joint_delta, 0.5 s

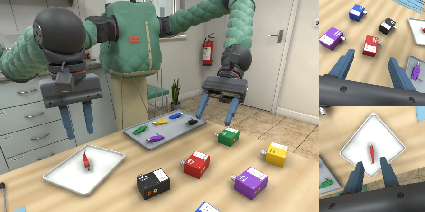R joints 67 48 -52 76 -111 106 16, 909 -495 112, -1 0 -100, 7 -100 0, 32. L joints 105 9 -129 70 -12 14 -56, 1003 -182 106, 36 -72 -59, -89 -46 1, 66. Torso joints 586. Camera 1343 -521 320, -82 44 -36, 48 88 -3

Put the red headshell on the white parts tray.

done
